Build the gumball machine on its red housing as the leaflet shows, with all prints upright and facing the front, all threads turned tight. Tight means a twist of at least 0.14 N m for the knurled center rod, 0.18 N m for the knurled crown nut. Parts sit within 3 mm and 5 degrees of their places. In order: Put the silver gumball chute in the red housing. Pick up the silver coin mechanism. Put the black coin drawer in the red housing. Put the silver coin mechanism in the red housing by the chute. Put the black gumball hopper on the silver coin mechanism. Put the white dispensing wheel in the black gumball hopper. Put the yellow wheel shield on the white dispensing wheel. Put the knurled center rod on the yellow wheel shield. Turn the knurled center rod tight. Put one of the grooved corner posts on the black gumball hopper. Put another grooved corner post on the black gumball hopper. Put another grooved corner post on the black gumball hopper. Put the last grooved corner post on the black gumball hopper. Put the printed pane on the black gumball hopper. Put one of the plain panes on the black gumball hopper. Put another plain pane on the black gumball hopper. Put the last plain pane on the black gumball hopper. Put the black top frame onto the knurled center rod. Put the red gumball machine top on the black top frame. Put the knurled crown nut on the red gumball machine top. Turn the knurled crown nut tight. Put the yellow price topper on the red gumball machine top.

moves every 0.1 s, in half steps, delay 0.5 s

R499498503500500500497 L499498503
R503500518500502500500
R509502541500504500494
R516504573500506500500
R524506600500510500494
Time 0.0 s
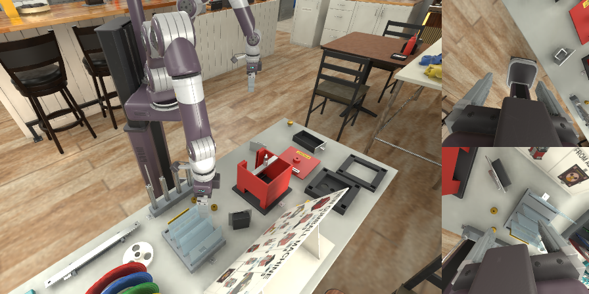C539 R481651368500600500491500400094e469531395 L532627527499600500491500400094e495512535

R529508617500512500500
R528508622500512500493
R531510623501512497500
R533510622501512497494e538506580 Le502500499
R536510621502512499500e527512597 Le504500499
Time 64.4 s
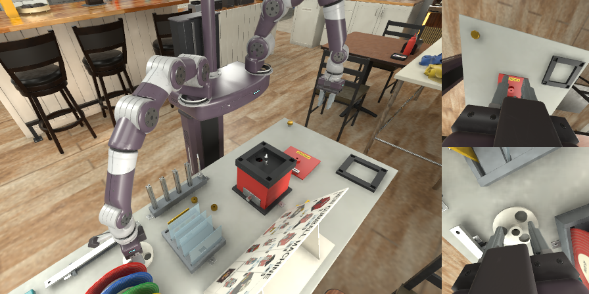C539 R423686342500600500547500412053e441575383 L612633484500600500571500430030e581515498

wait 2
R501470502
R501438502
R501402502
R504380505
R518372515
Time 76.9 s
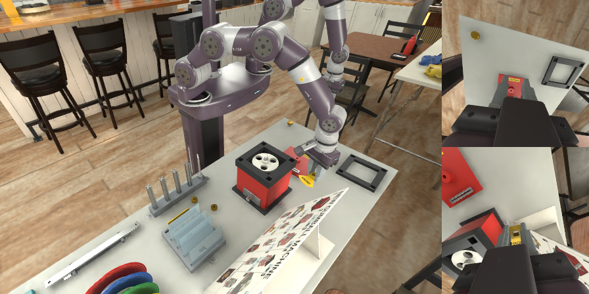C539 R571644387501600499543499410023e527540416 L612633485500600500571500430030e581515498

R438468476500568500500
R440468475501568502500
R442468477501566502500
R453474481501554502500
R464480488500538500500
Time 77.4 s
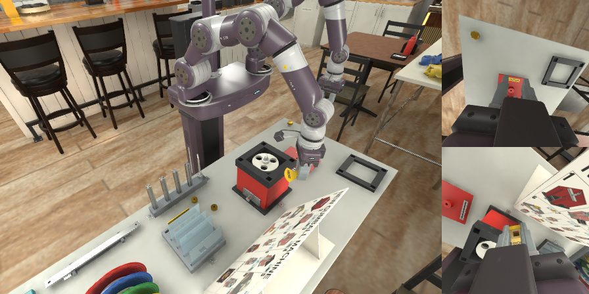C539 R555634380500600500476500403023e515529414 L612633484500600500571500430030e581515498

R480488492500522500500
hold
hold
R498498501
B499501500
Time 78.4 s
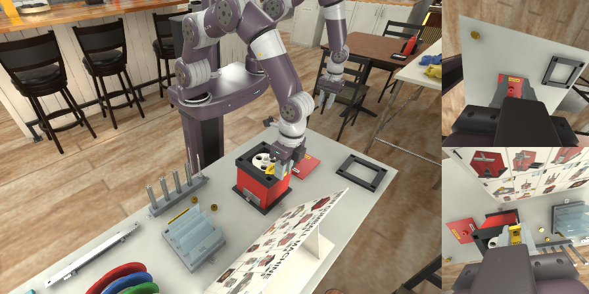C539 R540626373500600500425500434023e506522413 L612633484500600500571500430030e581515498

B454531502
B460527501
B470520501
B484511501
hold
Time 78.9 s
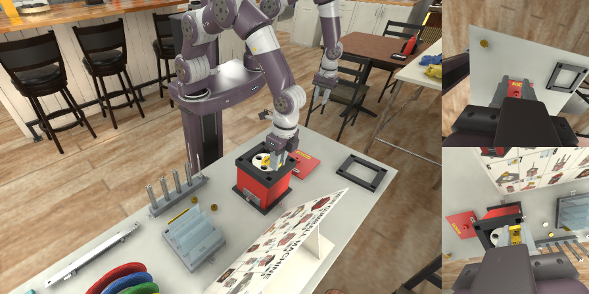C539 R537626391500600500425500434023e503522433 L609633502500600500571500430030e578514519

hold
hold
hold
hold
hold
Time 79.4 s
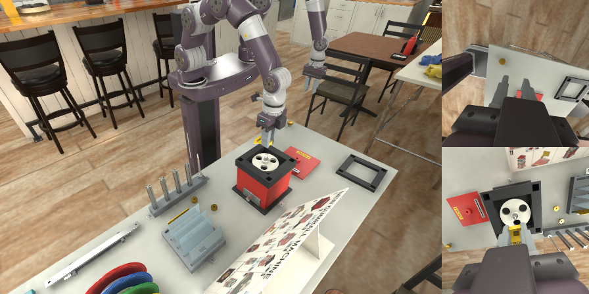C539 R535625410500600499426500433023e501522448 L606633522500600500572500430030e576514534

hold
hold
R497518499
R496536501
R496542501500502500500
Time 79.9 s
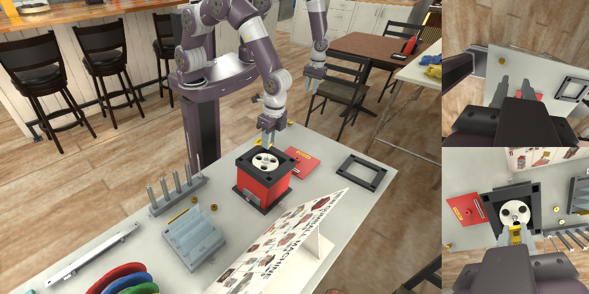C539 R535626409500600500426500433023e501522448 L607633521500600500572500430030e576514534

R498536501
R496522501
hold
R498498501
hold
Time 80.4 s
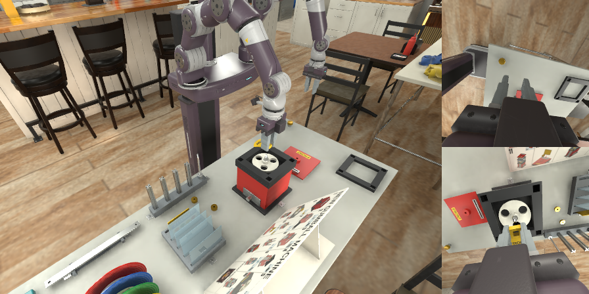C539 R535631409500600500425500433023e503525446 L607633521500600500572500430030e576515534

hold
hold
hold
R501510502
R505520502503498501500
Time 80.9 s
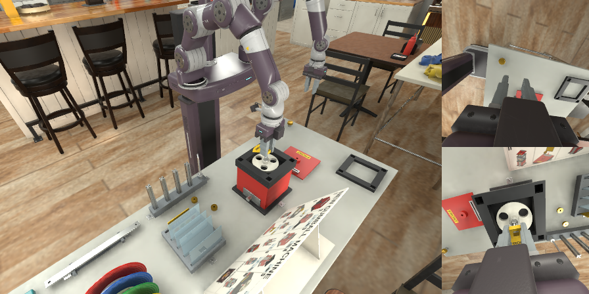C539 R535635409500600500425500434023e504527445 L607633521500600500572500430030e576514534

R505524502
R503520501
R498520501
R496518501
R496514501
hold
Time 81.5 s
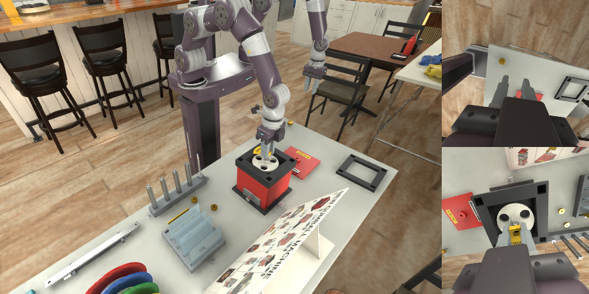C539 R536638409499600501426500433023e505529444 L607633521500600500572500430030e576515534

hold
R496502501
R496488501
R498476501
R498470501
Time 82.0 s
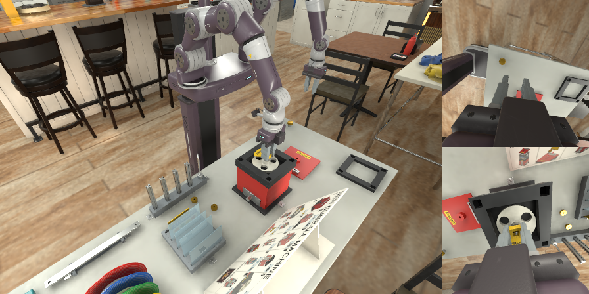C539 R536640409499600501426500433023e506531443 L606633521500600500572500430030e576515534

R499478503
hold
hold
hold
R498498501
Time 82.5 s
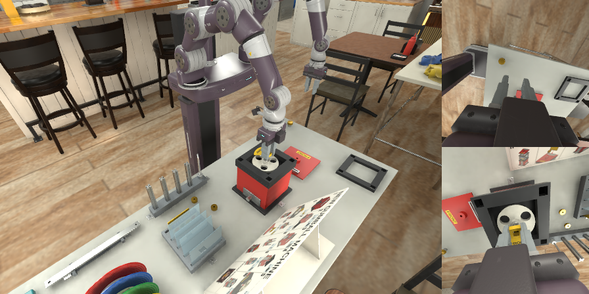C539 R536637409499600501426500433023e505529444 L607633521500600500572500430030e576515534

hold
hold
hold
hold
R496508501
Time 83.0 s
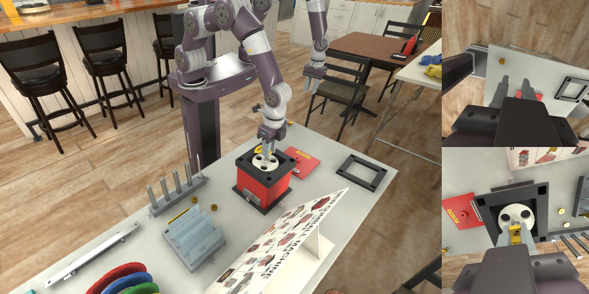C539 R536636409499600501426500433023e505528444 L607633521500600500572500430030e576515534

R494516502
R494520502
R496518501
R498518501
R498516501
R499510503
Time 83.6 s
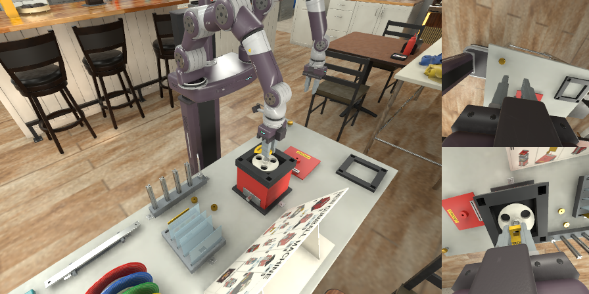C539 R536637409499600501426500433023e505529444 L607633521500600500572500430030e576515534

hold
hold
R498498501
R498500501
R496506501
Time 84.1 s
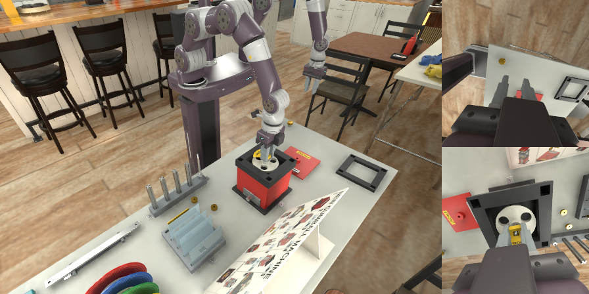C539 R535642409499600501426500433023e506532443 L607633521500600500572500430030e576514534

R497512503
R497510503
hold
hold
R497502503500500500521
R497500503
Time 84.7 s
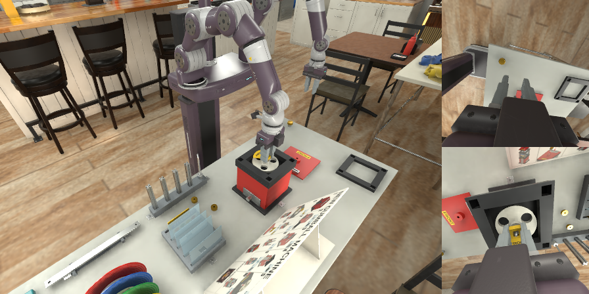C539 R535643409499600501426500433023e506533442 L607633521500600500572500430030e576514534

hold
hold
hold
hold
R498472501
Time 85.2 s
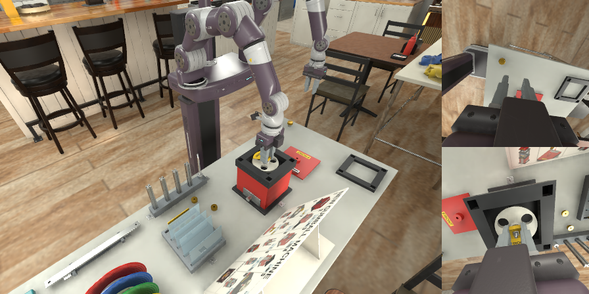C539 R535644410499600501425500433038e507533442 L607633521500600500572500430030e576515534

R494446500
R476430505
R453434511500500500497
R419458517
R393488523
R379506524
R377510524501500502496
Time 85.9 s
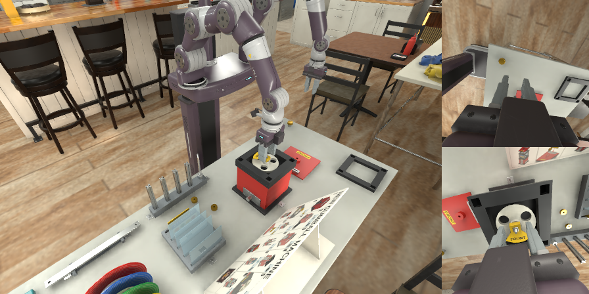C539 R535639409500600501426500433044e505529444 L607633521500600500572500430030e576514534

R377510524
R377508526
R377510526
R379512526500500500497
R393516523
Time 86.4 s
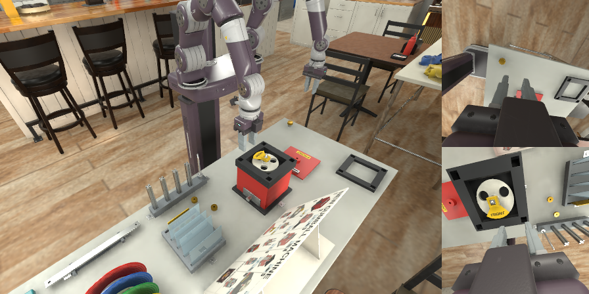C539 R514631414500600500425501433041e491518449 L607633521500600500572500430030e576515534

R413520519
R445530514500500504500
R472534506
R491526503
R496510501
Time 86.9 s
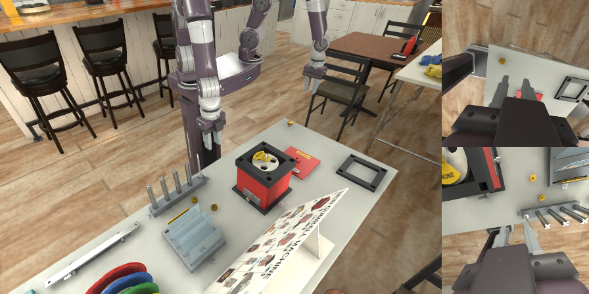C539 R483634420501600500426501433034e475514451 L607633521500600500572500430030e576515534

hold
hold
hold
hold
hold
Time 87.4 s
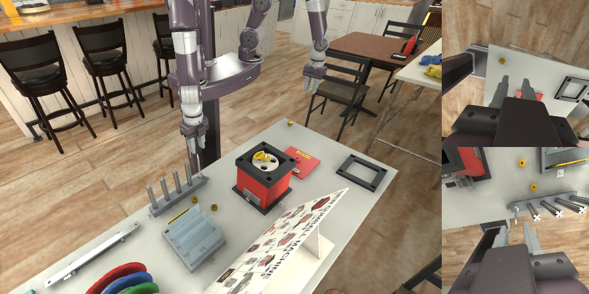C539 R470641423500600500425500433034e469518446 L607633521500600500572500430030e576515534

R499516503
R499534503
R499542503
R498538501497502499500
R498536501
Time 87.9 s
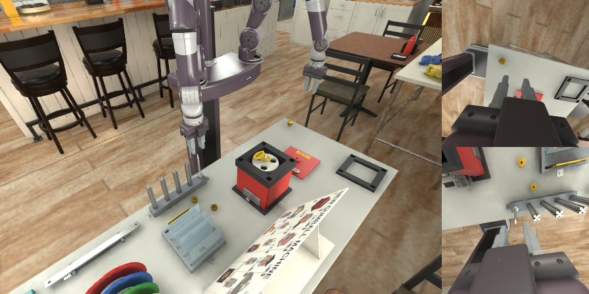C539 R470641423500600500426500433034e469518446 L607633521500600500572500430030e576515534

R498536501
R499536503
R499536503
R499534503e502534493 Le502500499
R499530503e501532502 Le504500499
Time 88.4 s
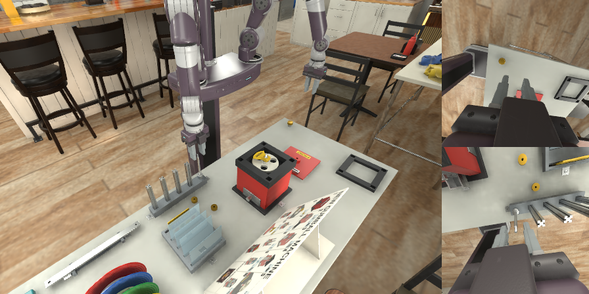C539 R470650423500600500425500434034e469524441 L607633521500600500572500430030e576515534

R499518503e503520501
Re502506499
hold
R498498501500500500466
hold
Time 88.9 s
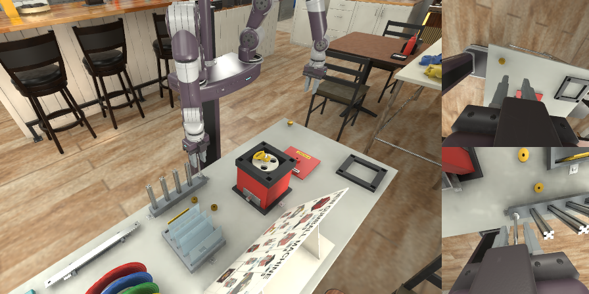C539 R470660423500600500425500434034e469533436 L607633521500600500572500430030e576514534

hold
hold
hold
hold
R501474502
